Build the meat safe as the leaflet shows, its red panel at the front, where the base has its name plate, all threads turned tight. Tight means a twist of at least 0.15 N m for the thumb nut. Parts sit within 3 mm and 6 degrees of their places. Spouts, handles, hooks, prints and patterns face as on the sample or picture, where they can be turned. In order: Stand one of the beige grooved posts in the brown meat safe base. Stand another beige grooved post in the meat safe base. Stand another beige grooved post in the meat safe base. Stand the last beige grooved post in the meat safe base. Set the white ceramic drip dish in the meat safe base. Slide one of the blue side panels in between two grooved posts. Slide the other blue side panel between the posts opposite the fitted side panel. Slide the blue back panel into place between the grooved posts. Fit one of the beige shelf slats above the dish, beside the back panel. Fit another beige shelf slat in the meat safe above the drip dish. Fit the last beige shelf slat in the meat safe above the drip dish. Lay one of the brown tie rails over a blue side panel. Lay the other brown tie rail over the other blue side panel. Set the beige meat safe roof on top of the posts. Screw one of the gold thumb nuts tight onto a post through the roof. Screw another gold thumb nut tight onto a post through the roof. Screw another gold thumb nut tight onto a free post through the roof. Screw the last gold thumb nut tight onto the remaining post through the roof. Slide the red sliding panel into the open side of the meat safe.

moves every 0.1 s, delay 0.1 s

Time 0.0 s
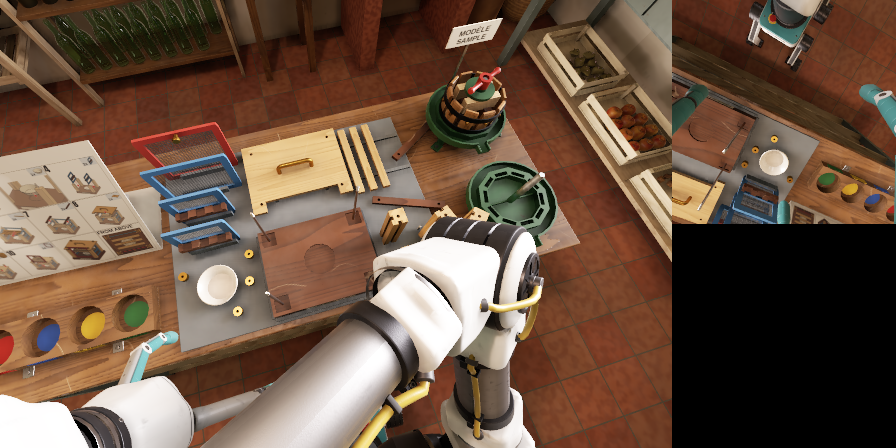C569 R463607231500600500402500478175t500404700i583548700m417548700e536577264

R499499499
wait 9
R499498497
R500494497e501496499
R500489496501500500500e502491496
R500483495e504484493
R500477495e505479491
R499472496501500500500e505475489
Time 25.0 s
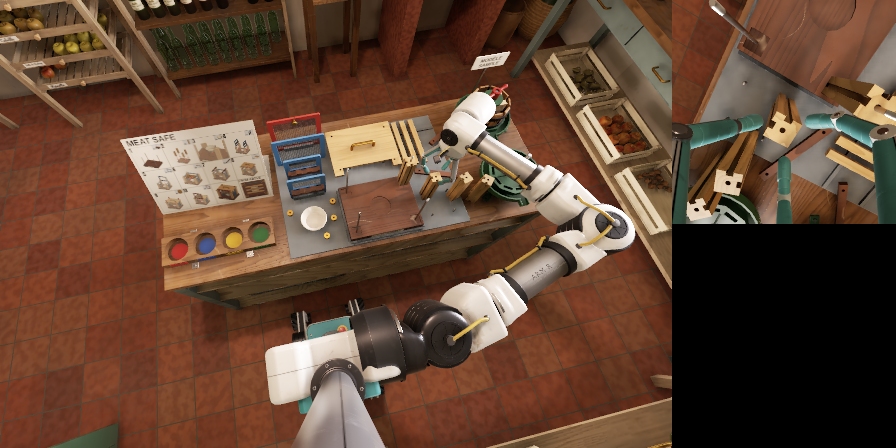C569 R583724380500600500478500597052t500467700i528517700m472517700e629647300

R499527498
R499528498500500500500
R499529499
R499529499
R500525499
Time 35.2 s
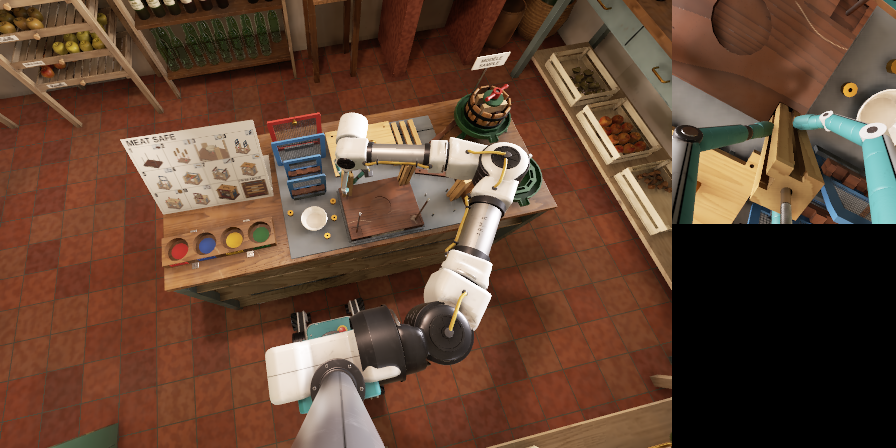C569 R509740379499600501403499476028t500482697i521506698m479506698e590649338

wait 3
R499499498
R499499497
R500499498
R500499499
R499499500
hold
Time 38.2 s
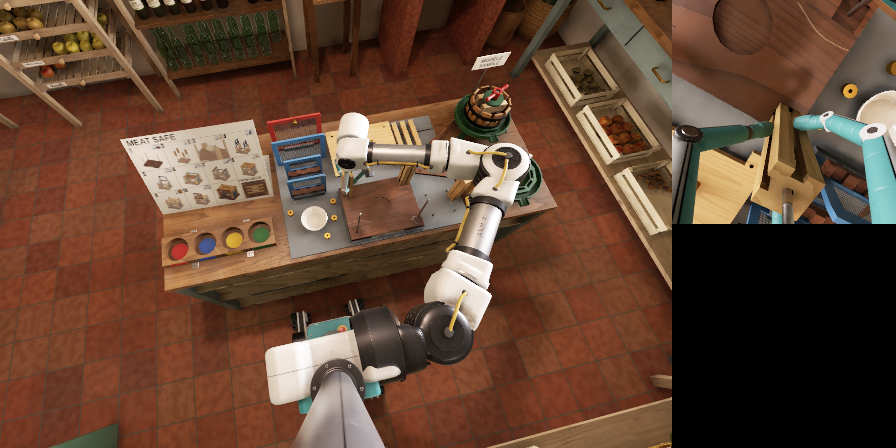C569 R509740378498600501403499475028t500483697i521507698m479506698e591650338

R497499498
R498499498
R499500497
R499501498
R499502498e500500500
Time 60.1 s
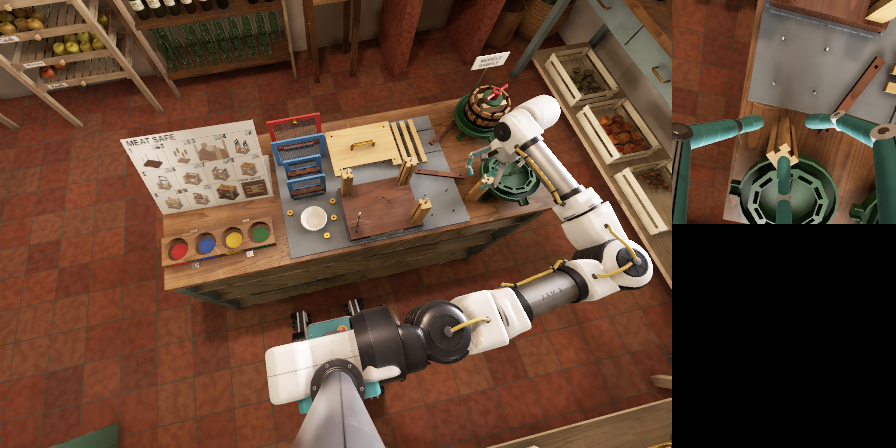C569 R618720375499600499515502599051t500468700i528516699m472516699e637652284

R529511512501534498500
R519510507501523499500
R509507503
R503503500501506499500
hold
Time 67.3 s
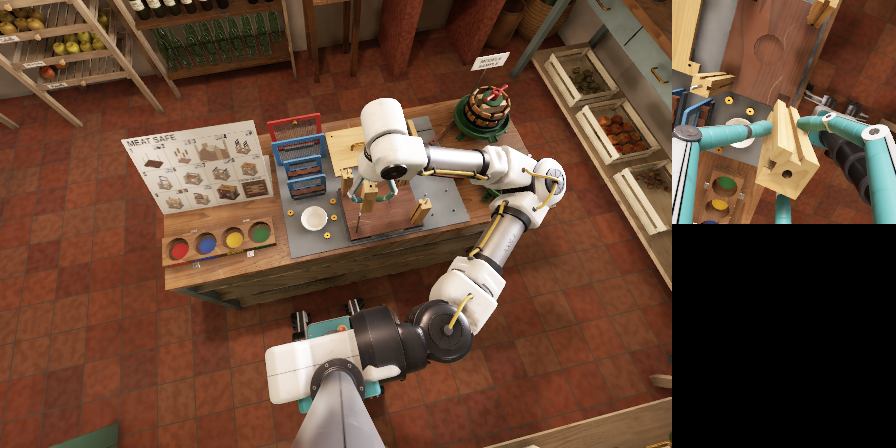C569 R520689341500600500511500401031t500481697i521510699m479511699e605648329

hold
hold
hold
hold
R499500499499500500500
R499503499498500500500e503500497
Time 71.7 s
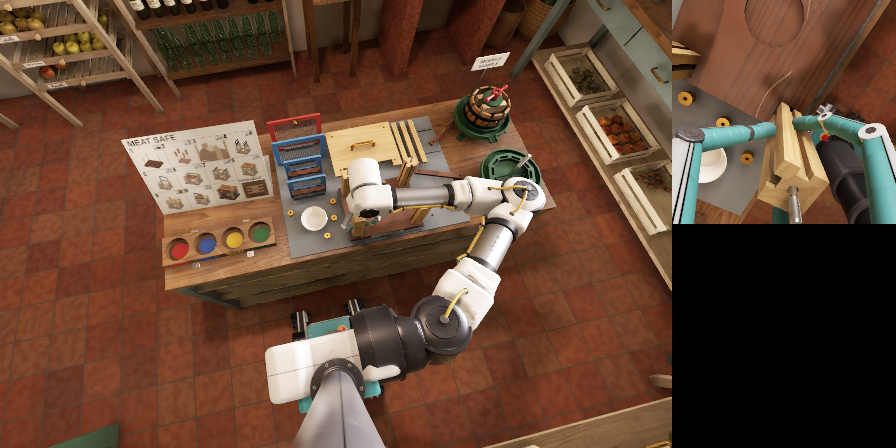C569 R517740341500600496524496403025t500484697i519506697m479507698e606667326

R497501497
hold
R498500495m515496496
R499500496
R500500496
R500502496
R499503497
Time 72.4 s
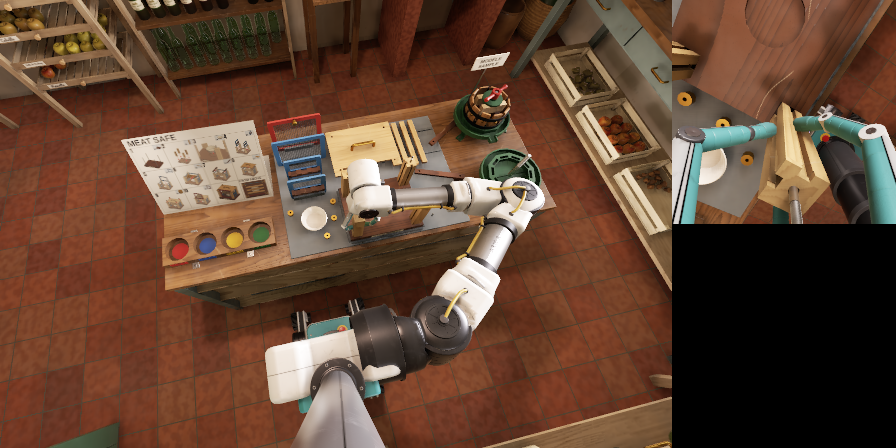C569 R517740341500600496524496403025t500485697i519506698m479507698e606668326

Rt500504498m515497496
hold
hold
R499499496
R499497496
R499496496
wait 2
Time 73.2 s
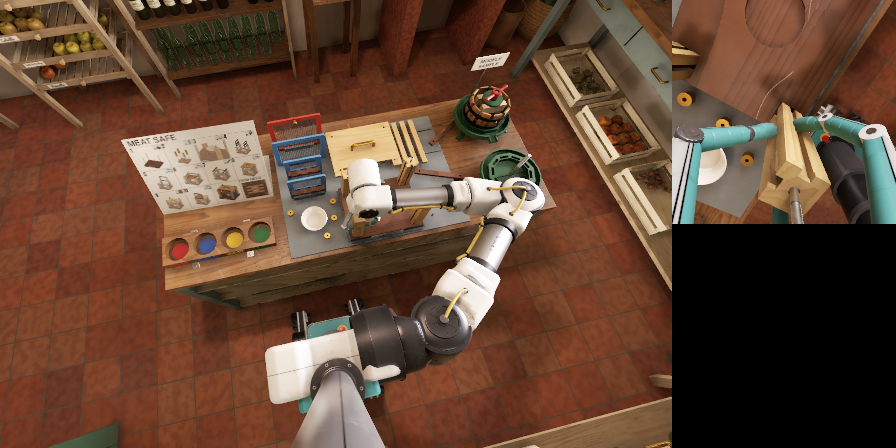C569 R517740341500600496524496403025t500485696i518506697m479507698e606668326

Rm517498496
hold
Ri489504498
hold
R499498498500498500500
R499499498500496500500
R498499499t499503499
R497499498i489503498
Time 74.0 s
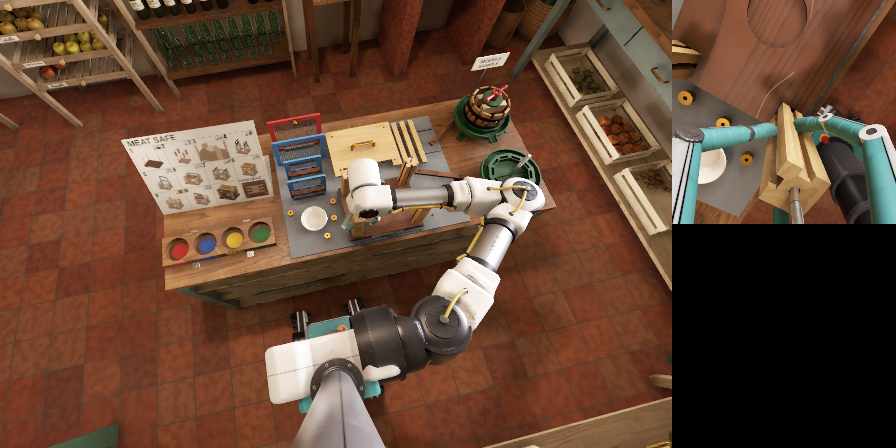C569 R517740341500600496526496403025t500485696i518507698m479507698e606668326

R497499497
R498499496i489502498m517497495
R499499496m517496495
R500499496
R501499497m517497495
R500500498t499503500
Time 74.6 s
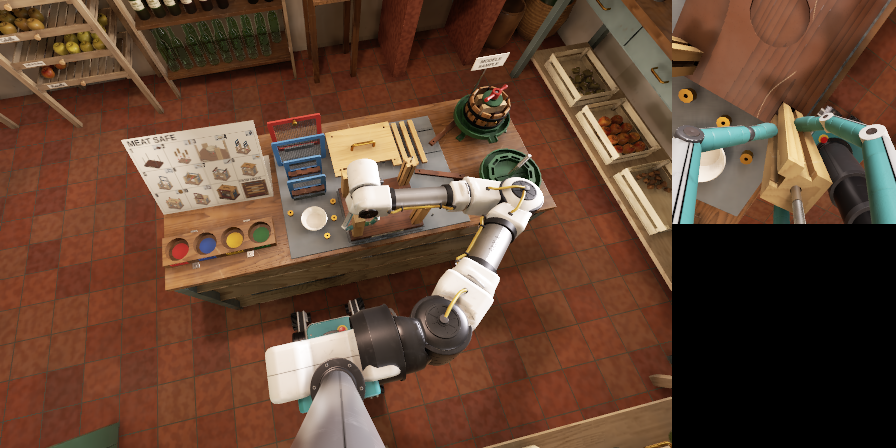C569 R517740341501600497527497404025t500485696i519507698m480508698e606668326

R500501498t499503500m515498496
R499502497
Rt499502499m516498496
Rt499502499
R499502497t499502499m517497495
Rt499502499m516497495
hold
Rt499502500m515498496
Rt499502500
R499499497m516498496
R499496497t499503499
Rt499503499
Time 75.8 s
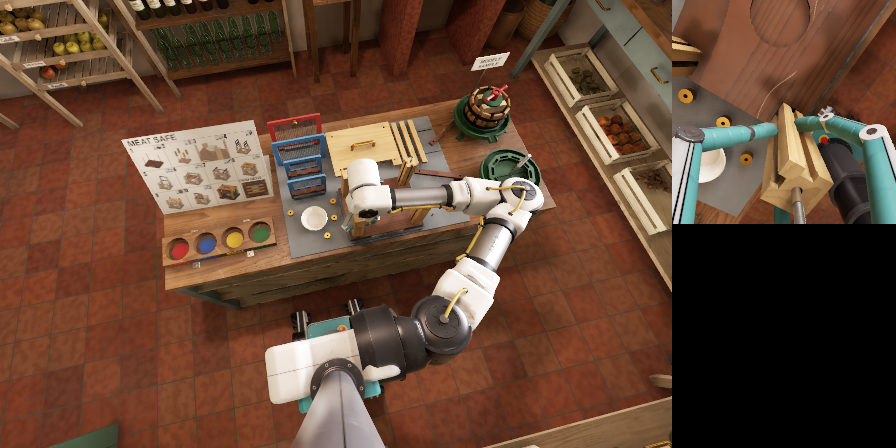C569 R517740341501600497527497404025t500485696i519508698m480508698e606668327

Rt499503499m516497496
Rt499503499m517497495
Rt499503499
Rt499503499
Rt499503499
Rt499503499
R500498498t499503499
R500498498500499500500t499503499
R499498499t499503499i488501497
Rt499503499m516498495
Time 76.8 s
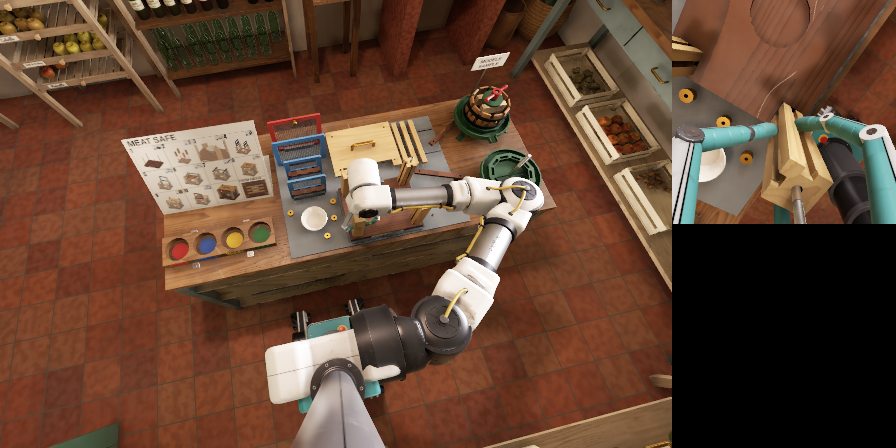C569 R517740341501600496527496404025t500485696i519508698m480508698e606668326

R498499498t499503499
R498499497t499503499m517497495
R499499496t499502499
R500499496t499502499
R501499497t499503499
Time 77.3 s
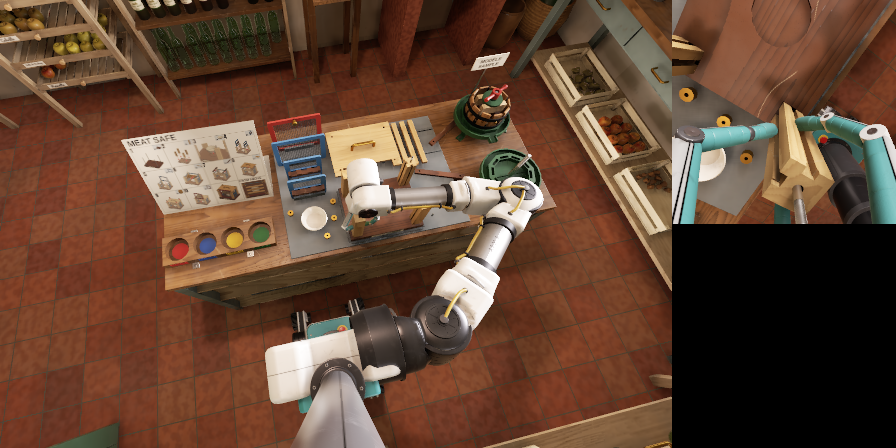C569 R516740341501600496528496404025t500485696i520508698m481508698e606668327

R500499498
R500500498i488501498m515498496
R499502498
hold
Rm516497496
Rm516497495
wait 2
R499499498m515497496
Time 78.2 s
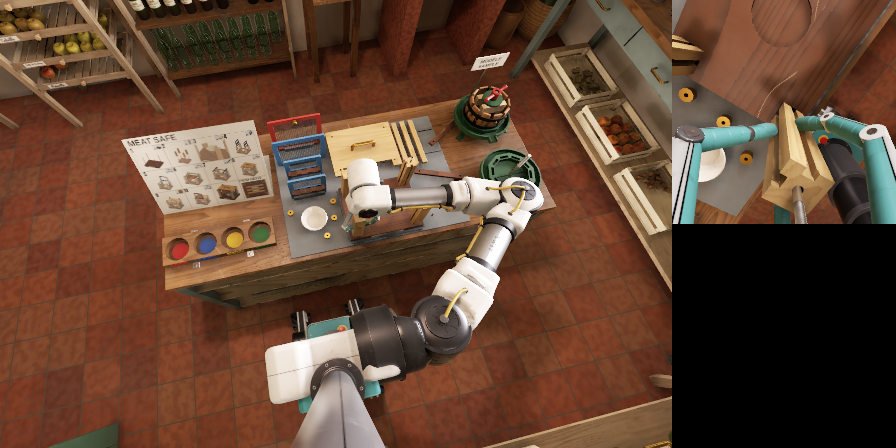C569 R517740341501600497528497404025t500485696i520508698m481508698e606668327

R499497498
hold
Rm516497495
Ri487500497
Rm516497496
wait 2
R500498498
R500498499
R499499499
R498499499
R498499498
R498499497t499502500
R499499497t499502500
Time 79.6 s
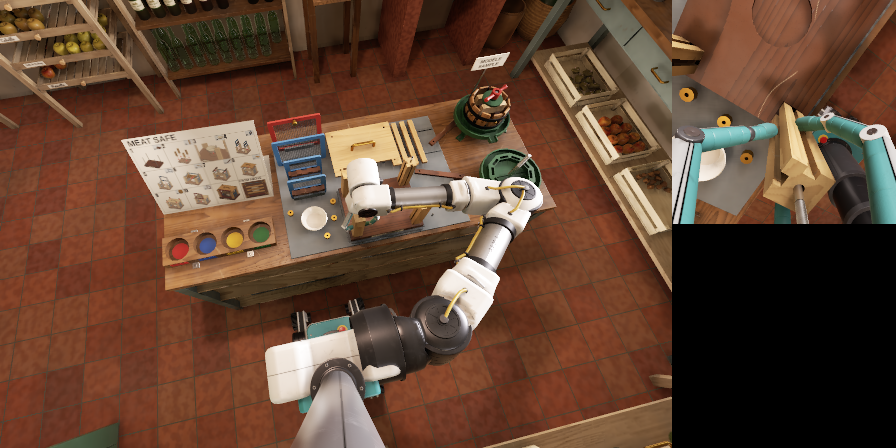C569 R516740341501600496528496404025t500485696i520508699m481509698e606668327

R500499497
R501499498m515497495
hold
R500501499
R499502498
R499502498
Rm515497496
hold
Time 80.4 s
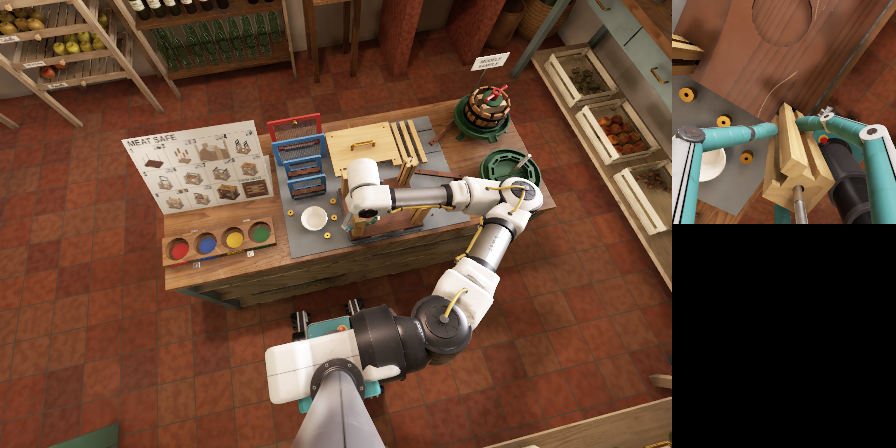C569 R516740341500600497528497404025t500485697i520508698m481508698e606668327

Rt499503499
hold
hold
R500499498
R500497498i487499497
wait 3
R500498498
hold
R500498499
R499499499
hold
R498499498
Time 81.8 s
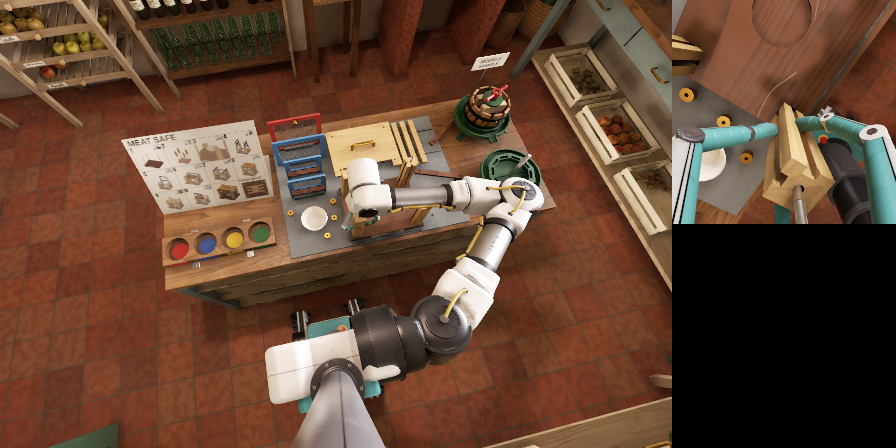C569 R517740341500600496528496404025t500485696i520508698m481509698e606668327

hold
R499499497
R500499498m514497496
R501499498
R500501498
R499502498
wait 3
R500499498
R500498498m514498496
hold
R499498498
hold
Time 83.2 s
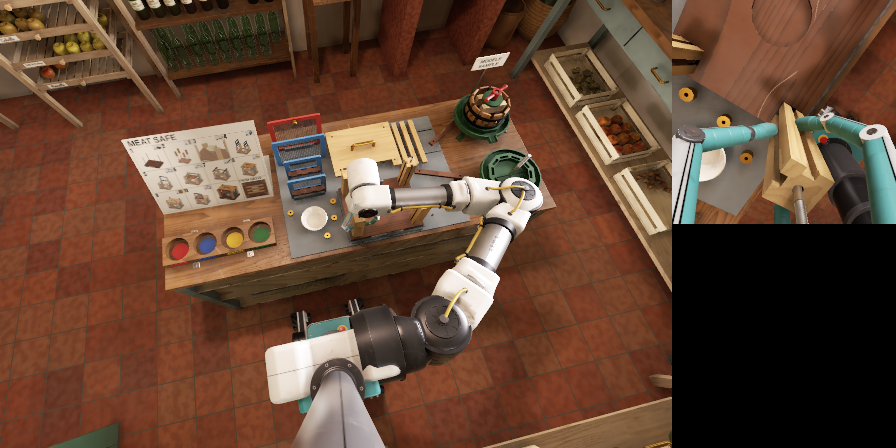C569 R516740341500600496528496404025t500485696i520508698m481508698e606668327

hold
R500498498
R501498499
R500499499
R499499500
R498499499
hold
R498499498i487498497
R499499497
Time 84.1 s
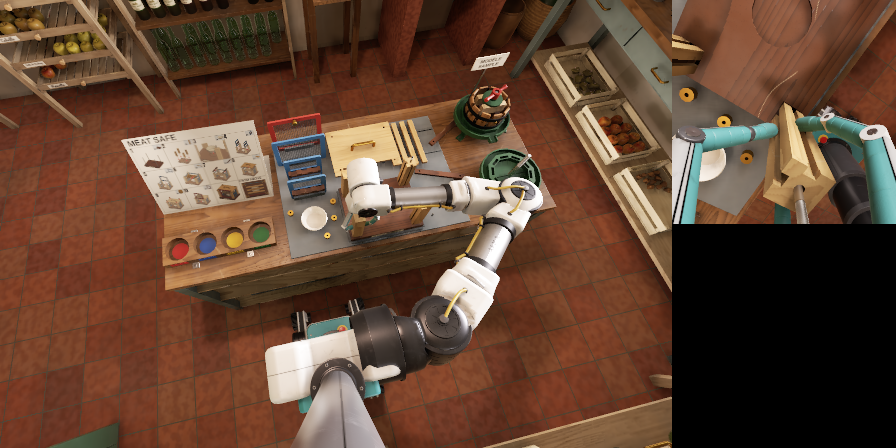C569 R516740341501600496528496404025t500486696i520509698m481509698e606668327

R500499497500499500500
R501500498
R501501499
R500502499
hold
R499502498t499503499
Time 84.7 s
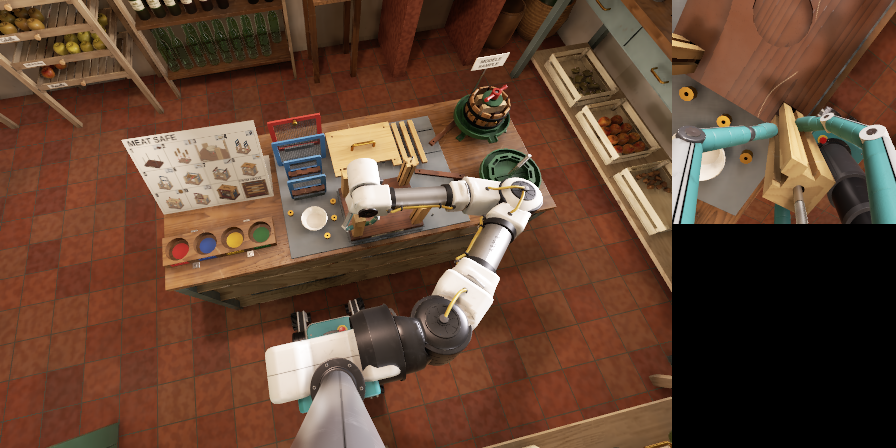C569 R517740342500600496529496404025t500485696i519508698m480509698e606668327

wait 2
R500500499
R500499499e502496499
R500499500
Rm514497497
R499500501
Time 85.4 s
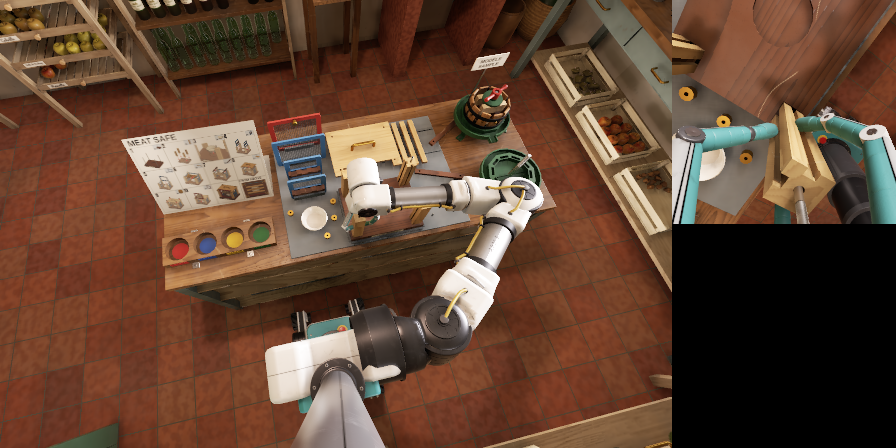C569 R517740342501600496529496404025t500486696i519508698m480509698e606668327

hold
R499500501
Ri488497496
R499502500
R499503499
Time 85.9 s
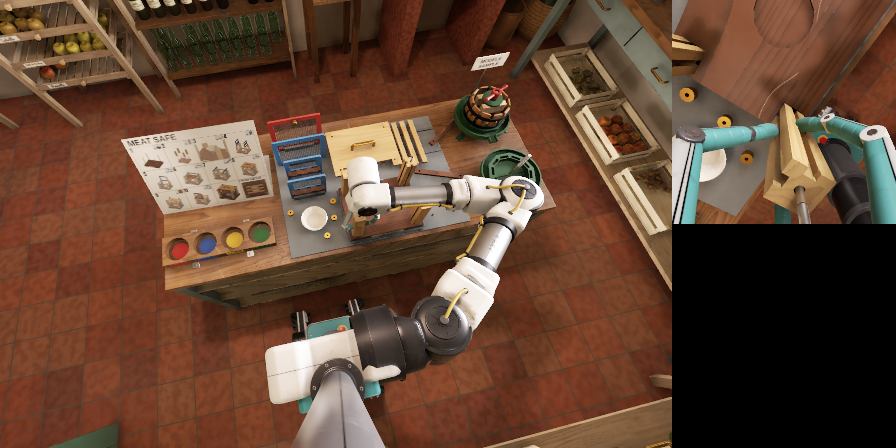C569 R517740342501600496529496404025t500486696i519509698m480509699e606667327

Rm514496496
hold
hold
R499499499500502500500
R499497498500503500500
hold
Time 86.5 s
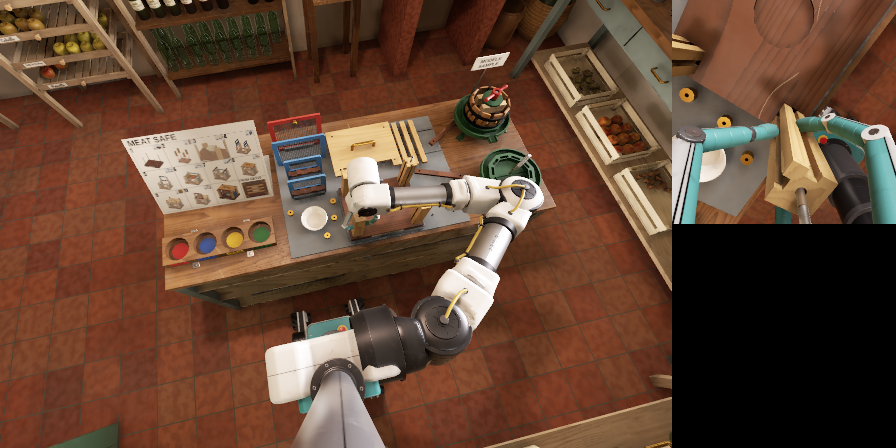C569 R516740342501600496528496404025t500487696i519509698m481509698e606667327

Ri488497497
hold
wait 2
R500499499500501499500
R500500499
hold
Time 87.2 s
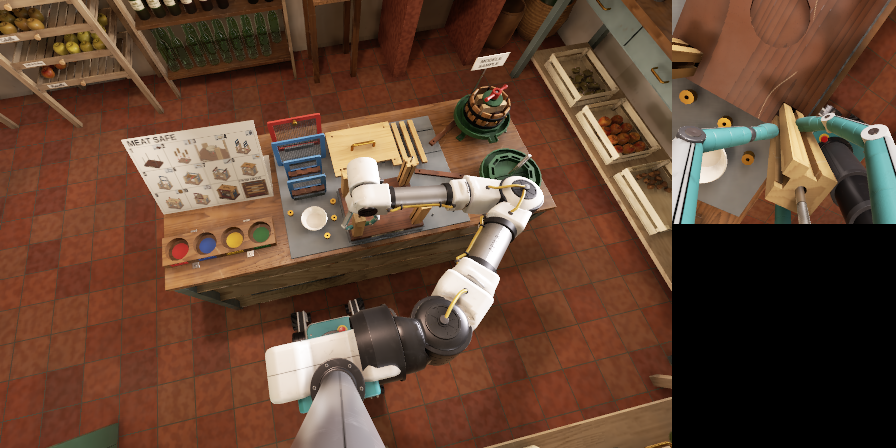C569 R516740342501600496526496403025t500486696i520509698m481509698e606667327

R499502499
R499502499
hold
hold
hold
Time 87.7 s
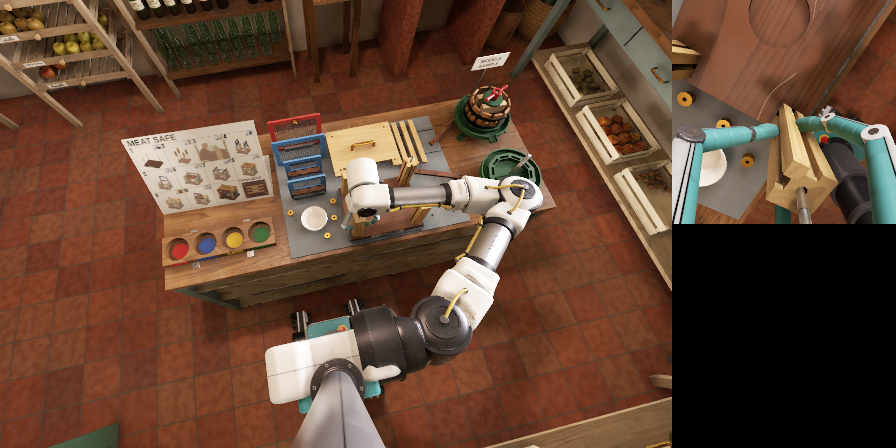C569 R517741342501600496525496403025t500486696i520509698m481509698e605668327

R499499498i491498498m510497497
R499499498500499500500t500501500i497499499m504499499
Rt500499500i501500500m499500500
R499498499500500500500i501501500m499501500
R499493499t500498500i501501500m499501500
R498484499t500497500i501502500m499502500
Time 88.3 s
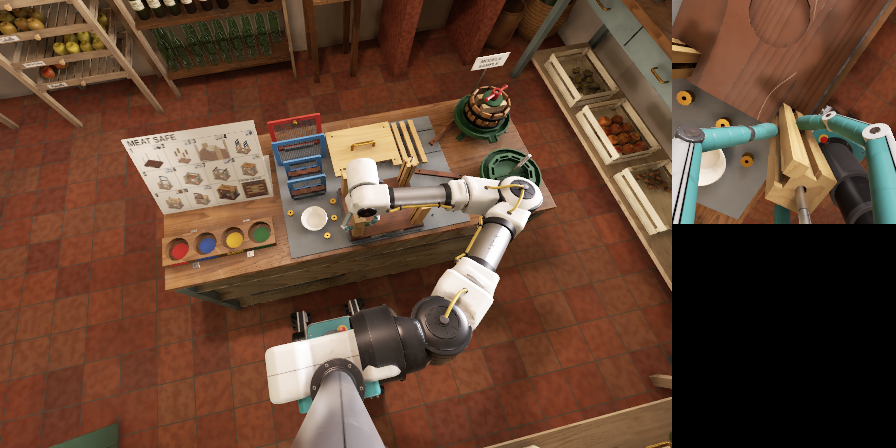C569 R516741342501600496526495403029t500485696i522509698m478510699e605668327

R496469500500501500500t500492501i504504500m496504500
R493454501500502500500t500484502i511509500m490507500
R489439503500503499500t500479503i517513501m486509501
R483430504501505499500t500478502i517512501m485509501
R471432507501508499500t500480501i514509501m485509501e474466521
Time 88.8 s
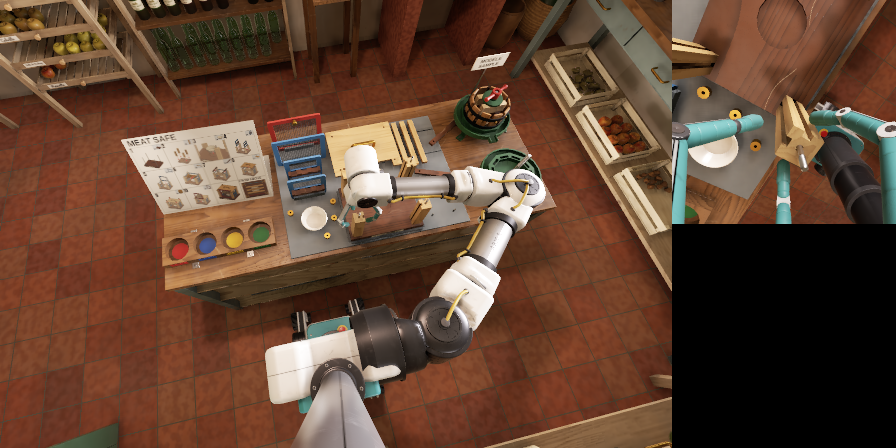C569 R514726343501600496523496403065t500464699i537521699m466519699e604662329

R458444510501512500500t500482500i513507500m485509500e463469525
R448474513501515500500t500483500i513507500m486509500e455484527
R443506515502516500500i508504500
R446536515502515500500i503502500
R452555513502514500500
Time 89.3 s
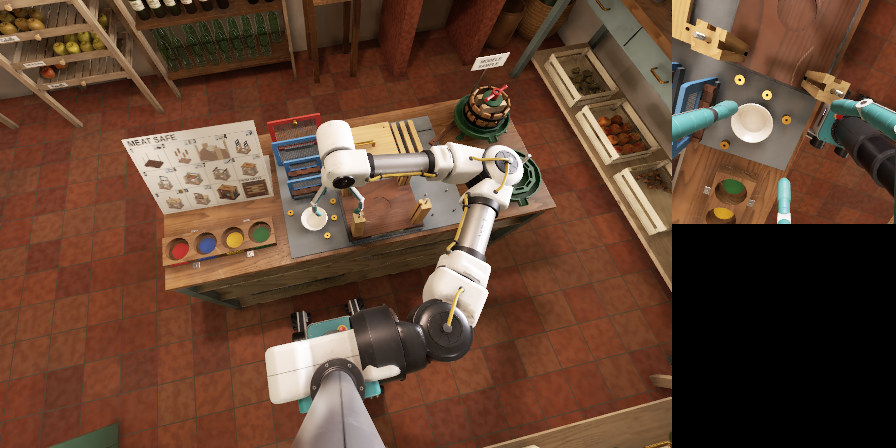C569 R497713348501600497506497400113t500437699i555531700m446531700e588653339

R457565511502512500500
R461568510502511501500
R468567508502509501500
R476562505502507501500
R486549502
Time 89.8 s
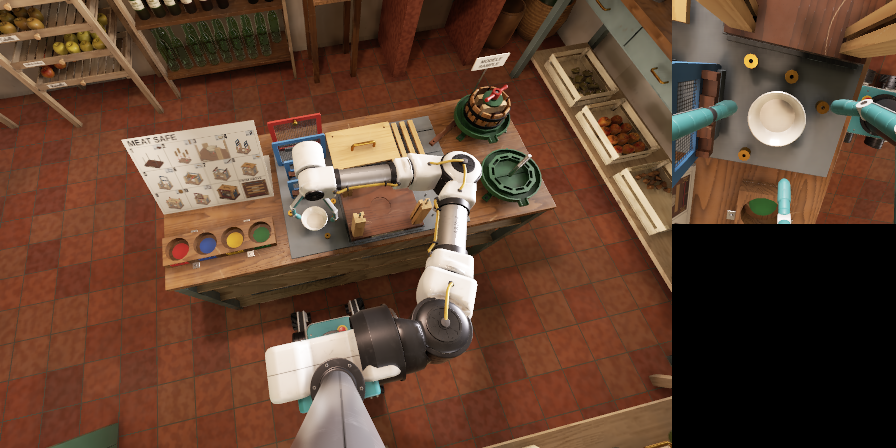C569 R482739352501600499490499400114t500437699i555532700m445532700e573667344

R493535500
R497519500
hold
hold
R499500499
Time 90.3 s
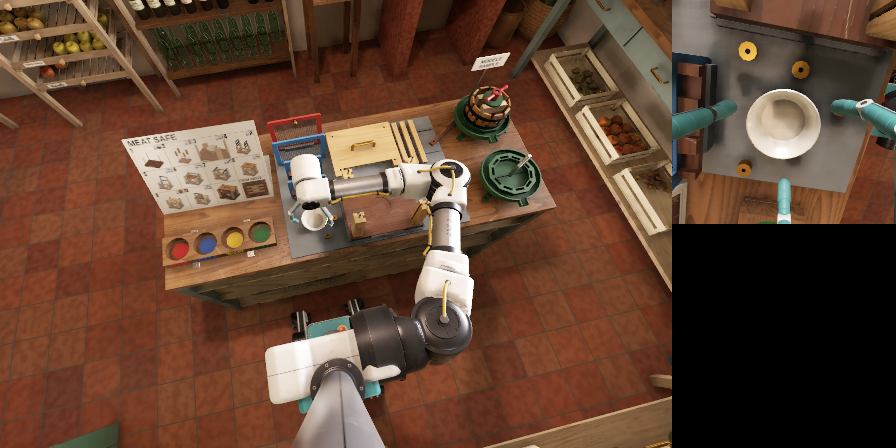C569 R480750353500600500488500401114t500437699i555532700m445532700e570675343

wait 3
R499503499
R499509499
R499516499
R499521499
R499521498e500508498
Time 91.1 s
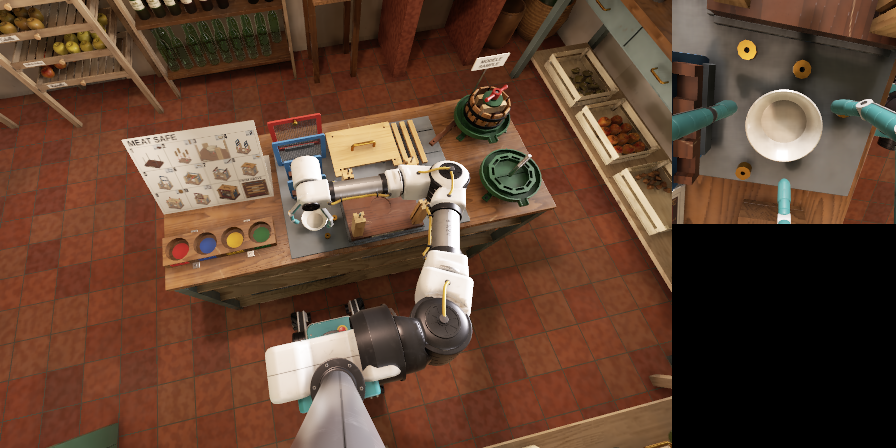C569 R479753353500600500488500401114t500437699i555532700m445532700e570676343

R499518498
R499511499
hold
hold
hold
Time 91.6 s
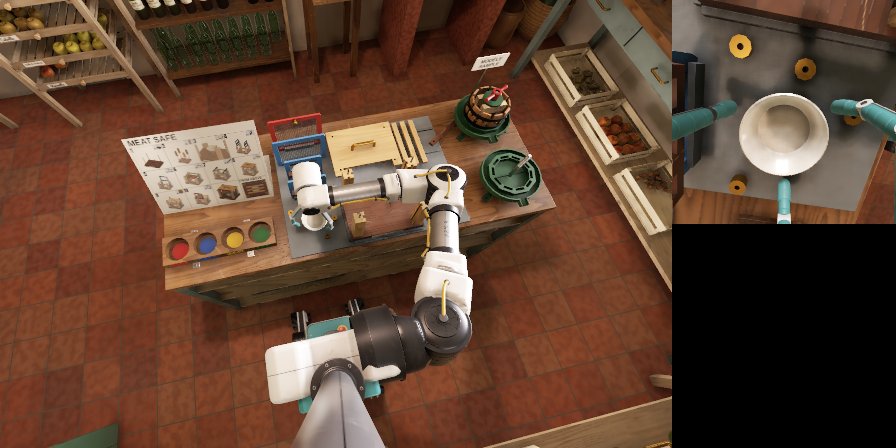C569 R479759353500600500488500401114t500437699i555532700m445532700e570679342

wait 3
Rt500506500i495497500m504498500
Rt500511500i490495500m509495500
Rt500512500i490494500m509494500
Rt500512500i490494500m510494500
Rt500505500i496497500m504498500
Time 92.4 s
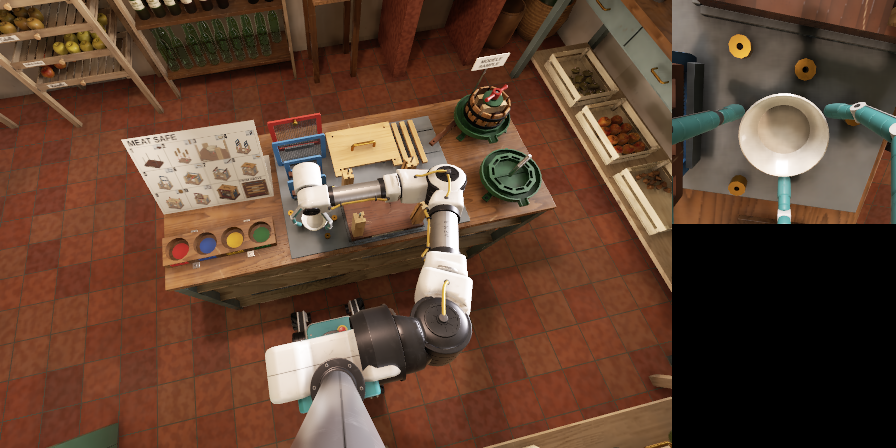C569 R479759353500600500488500401094t500447699i546527700m453527700e570679342

Rt500499500i499500500m504498500
Rt500504499i495497499m505497499
Rt500509499i489494499m510494499
R499495499t500510499i488493499m510494499
R499489499
R499477499m511493499
R500462499
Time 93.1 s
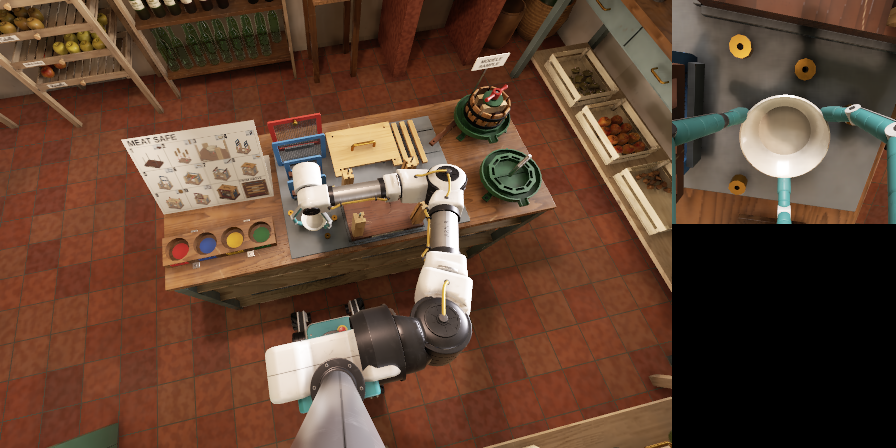C569 R479759353500600500488500401085t500452699i542525699m457525700e570678342

R505446500500501500500
R513434501
R524429503500503499500
R534429505500503499500
R540430506500504499500
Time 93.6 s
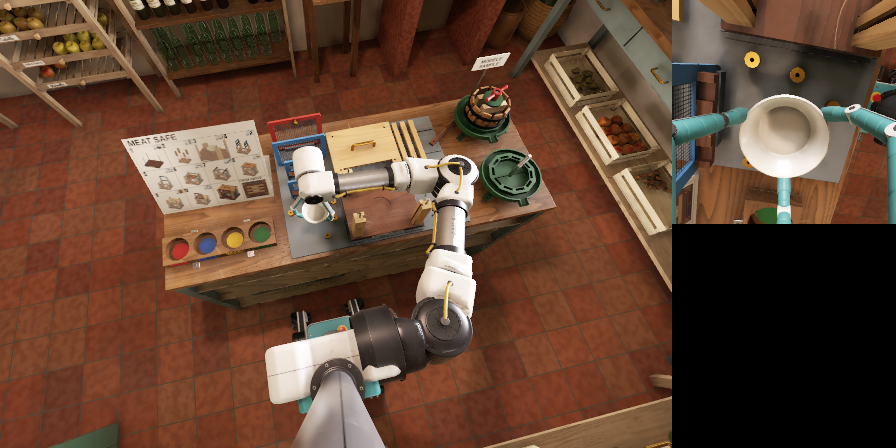C569 R483739354500600500487500401085t500452699i542525699m457525700e574669343

R544432507499504500500e539462488
R549438508499505500500
R556450509499506500500
R561472510500506500500
R565500511500507499500
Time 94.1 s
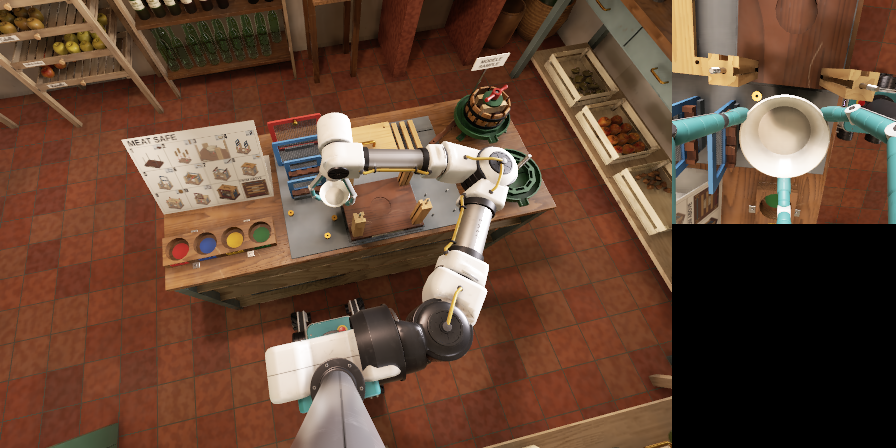C569 R501714357500600500481500402085t500452699i542525699m457525700e589655339

R564525511500507499500
R560543511500506499500
R554554510500505499500
R548562508500505499500e534521468
R541564506e529518471
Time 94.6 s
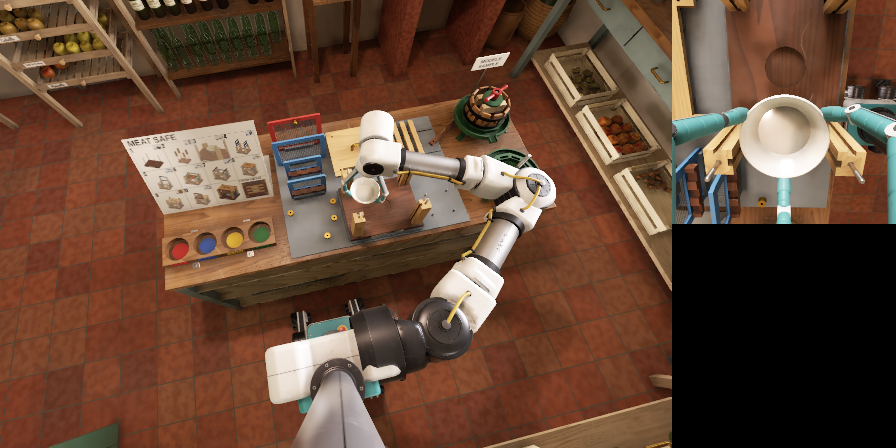C569 R525722363500600499472499404085t500452699i542525699m457525700e608659326

R535561505501504499500
R528551504
R519538502501502500500
R511524501
hold
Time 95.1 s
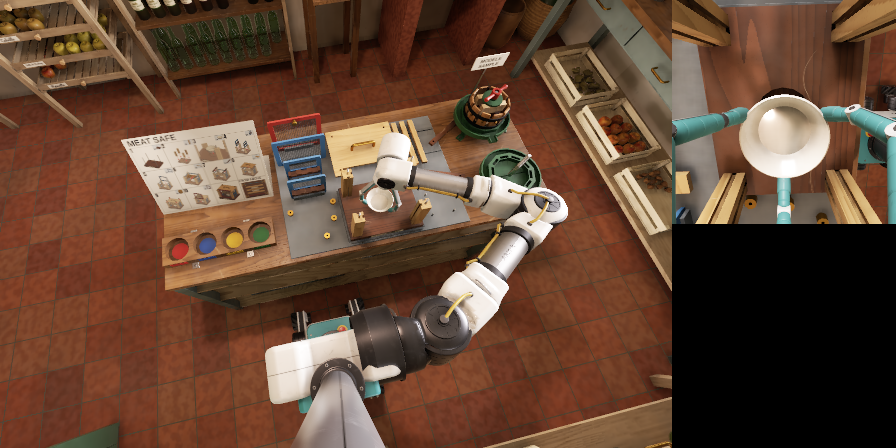C569 R538745365500600499468500405085t500452699i542525699m457525700e616666318

hold
R500500499
hold
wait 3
R499501499
R500503499
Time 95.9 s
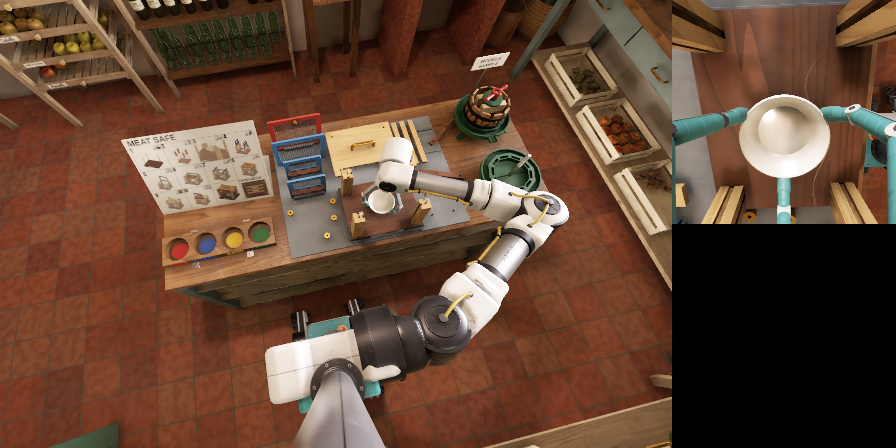C569 R539748366500600500467500406085t500452699i542525699m457525700e616667317

R500505499
R500506499
R499506499
R499506499i490493499
R499506499
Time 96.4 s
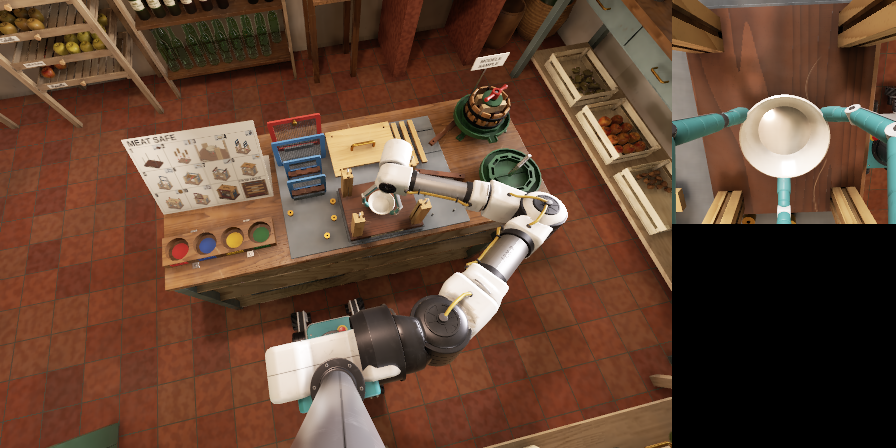C569 R540751366500600500467500406085t500452699i542525699m457525700e616667317

R499506499
R499505499
R499503498
hold
hold
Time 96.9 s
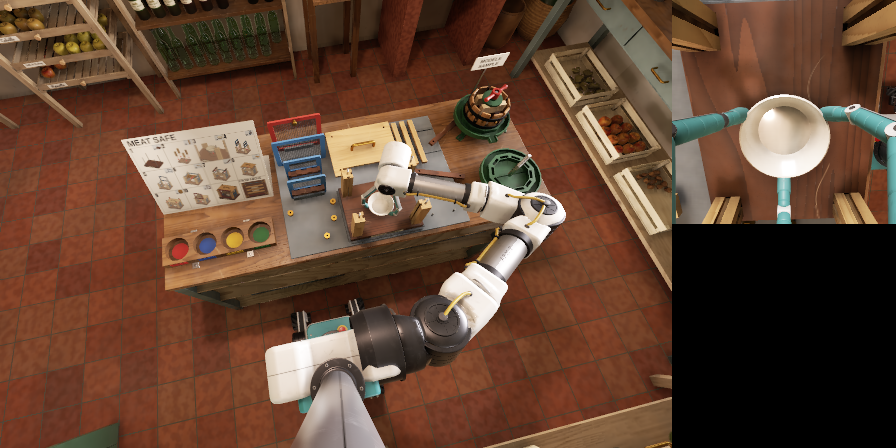C569 R540754366500600500467500406085t500452699i542524699m457525700e616668317

hold
hold
hold
R500499499
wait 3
R499500499t500505500i494496500m506496500
Rt500501500i499499500m501499500
Rt500499500i501500500m499500500
Rt500498500i501501500m499501500
Rt500498500i502501500m498501500
Rt500497500i502502500m498501500
Rt500493500i506504500m494504500
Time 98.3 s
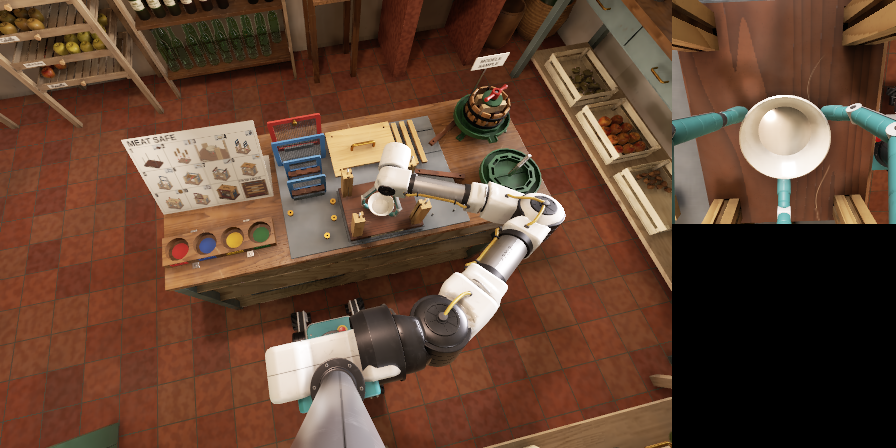C569 R540754366500600500467500406088t500450699i544525699m456526700e616669317

Rt500491500i507504500m494504500
Ri505503500
hold
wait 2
R500492499t500506501i496498500m503498500
R498483499t500511501i491495500m508495500
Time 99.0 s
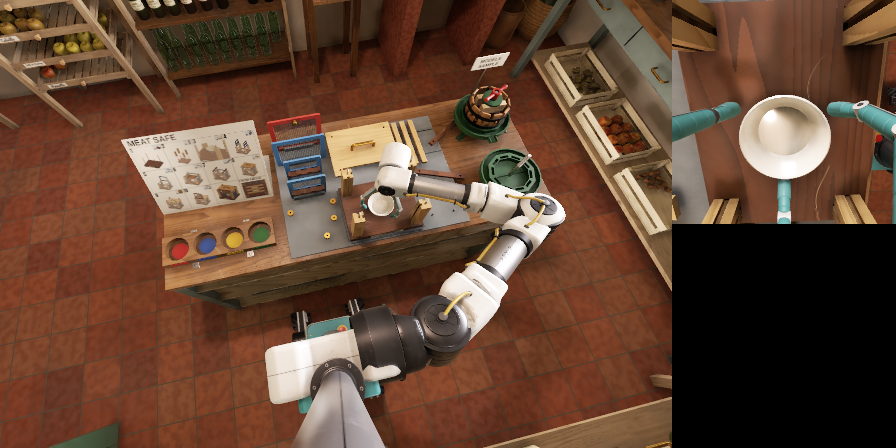C569 R540754366500600500467500406106t500440699i551530700m449530700e616669317

R492468500500498500500t500512500i490494500m510494500
R483454501500496500500t500511500i490494500m510494500
R470443505500493500500t500508499i490494499m510494499
R458438507500490500500t500510498i488493498m512493498e475480528
R450436509500488500500t500502500i499499500m501499500
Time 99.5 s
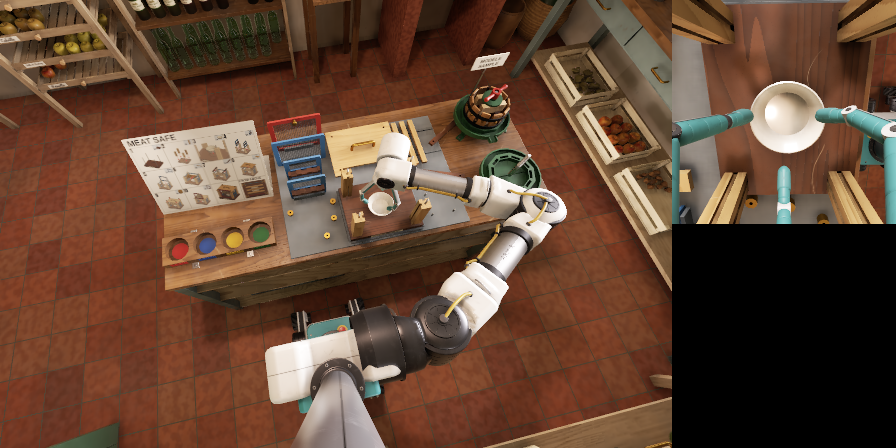C569 R536742366500600500470500404074t500457700i537522699m462522699e614665319

R446435509500487500500t500505501i498499501m502499501
R445435509500487500500t500508501i495497501m505497501
R443439509500487499500t500512500i490494500m510494500
R437459510500485500500t500512500i490494500m510494500
R430483511500483500500t500507500i493496500m507496500e441492532
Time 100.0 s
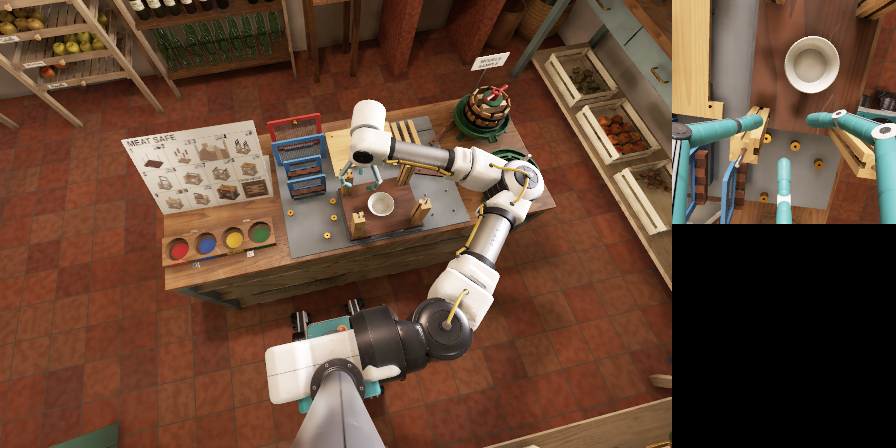C569 R516717370500600500487500401050t500469699i528516699m472516700e598657333

R425506512500482500500t500519494i476487492m524486492
R419518513500481501500t500533486i457475479m543475479
R420524514500482501500t500532485i455474475m545474475
R427525512501484501500t500481508i514508507m486508507
R442521510501488501500t500476510i515507507m485507507
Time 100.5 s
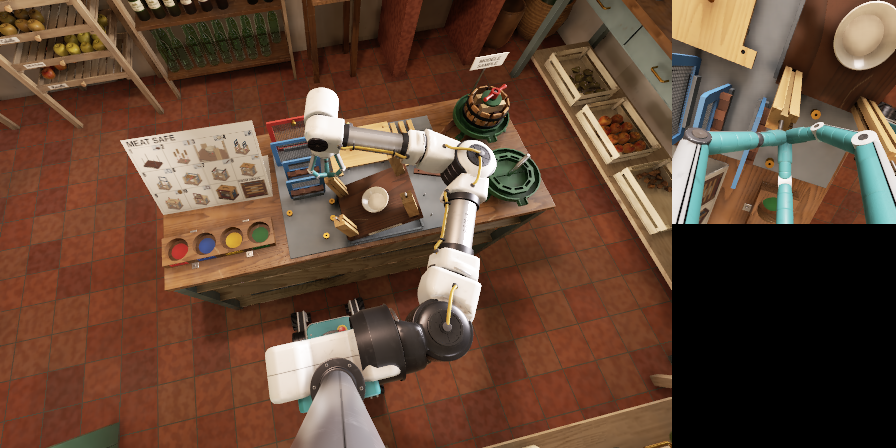C569 R488717375501600499510499401000t500499691i503504693m496504693e571656345

R459516509501491501500t500475509
R478510504t500493502
Rt500502499m499501500
Rt500504499i500499500
Ri500499500
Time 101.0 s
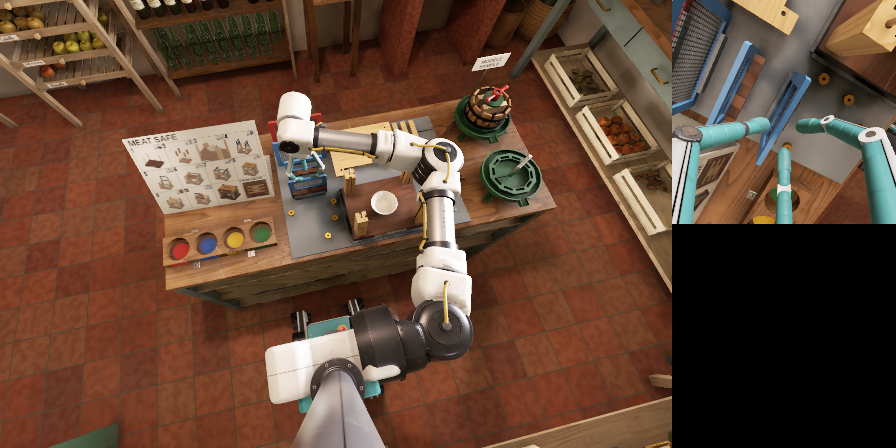C569 R474723378501600499522499402032t500476700i518511700m481511700e560659348

Rm500499500
Rt500501500
R500498499
R505496499500502500500
R513492498500505501500
R528484497499511503500e531493495
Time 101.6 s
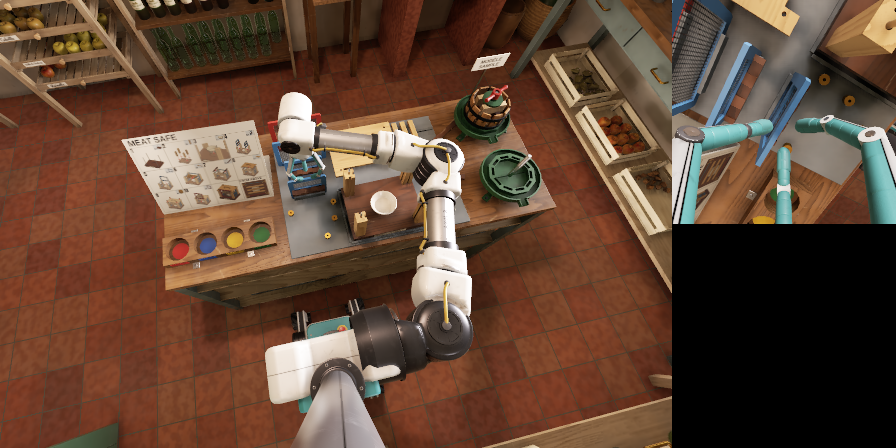C569 R474723378500600499522499402029t500479700i518510700m482510700e561660347

R543477496499517504500
R557469496498523506500
R567465495497527506500
R574465495496530507500
R578470495495531507500e574492464
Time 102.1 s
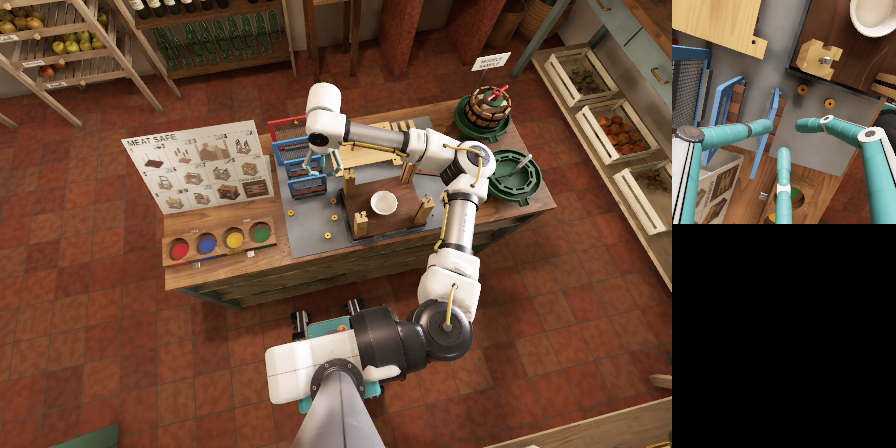C569 R491714377494600498499498400029t500479700i518510700m482510700e579656343

R580483494494532507500e573496458
R582496494493533507500e572500451
R582507494492533507500e567505447
R583513494491533507500e563504443
R583515494491533507500
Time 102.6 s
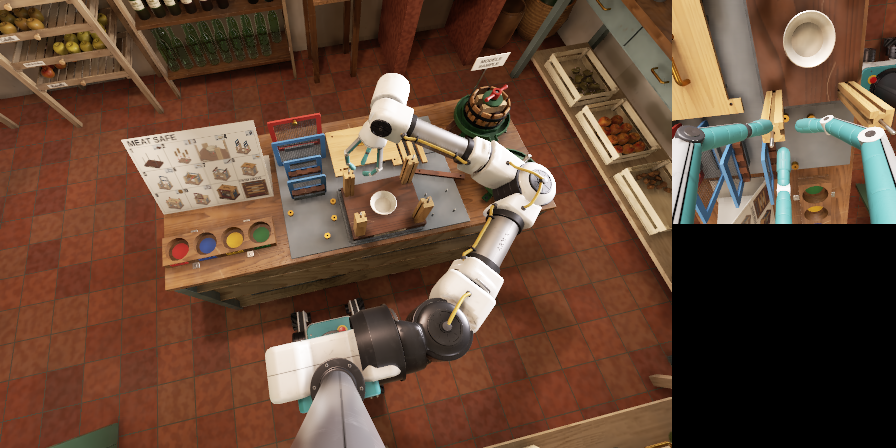C569 R521709376482598496457488410029t500479700i518510700m482510700e608655327

R583516494490533506500
R583515494489533506500
R583515494489532506500
R583516494488532506500
R581519494488531505500
